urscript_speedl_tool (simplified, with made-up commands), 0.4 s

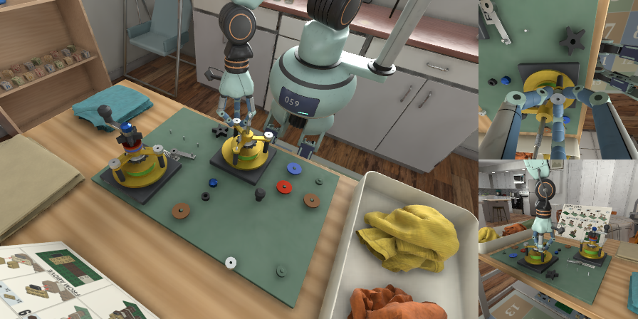R 26 435 536, 7 99 -12, 88 0 47, 19, tips 0 -18 146, 14 9 145, -16 9 146. Base. Camera 553, 6 75 66, 100 -8 0

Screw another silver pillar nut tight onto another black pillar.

speedl(in_tool([-0.001, 0.001, -0.002, -0.01, -0.17, 0.00]), a=5)
rq_move(203)
set_thumb([0.000, -0.026, 0.008])
set_index([0.026, 0.018, 0.009])
set_middle([-0.027, 0.017, 0.009])
set_base([0.000, 0.000, 0.000])
